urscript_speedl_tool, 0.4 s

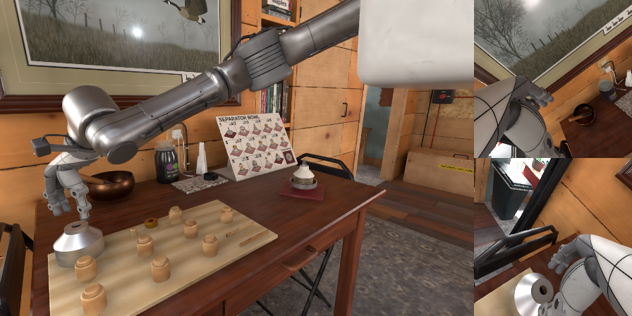R -350 234 450, 2 100 0, -89 1 46, 59, tips 12 13 134, 26 89 136, 7 89 136, -11 44 71. L -291 -251 563, 0 100 0, 62 0 -79, 104, tips 9 10 133, 25 -112 135, 7 -113 135, -11 -113 131. Camera 351, 0 25 97, 100 0 0

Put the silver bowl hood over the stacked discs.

speedl(in_tool([0.004, 0.001, 0.009, 0.00, 0.02, -0.01]), a=5) # right
rq_move(108) # right
set_thumb([0.000, 0.000, 0.000]) # right
set_index([0.000, 0.000, 0.000]) # right
set_middle([0.000, 0.000, 0.000]) # right
set_ring([0.000, 0.000, 0.000]) # right
speedl(in_tool([0.002, 0.000, 0.000, 0.00, 0.00, 0.00]), a=5) # left
rq_move(0) # left
set_thumb([0.000, 0.000, 0.000]) # left
set_index([0.000, 0.000, 0.000]) # left
set_middle([0.000, 0.000, 0.000]) # left
set_ring([0.000, 0.000, 0.000]) # left
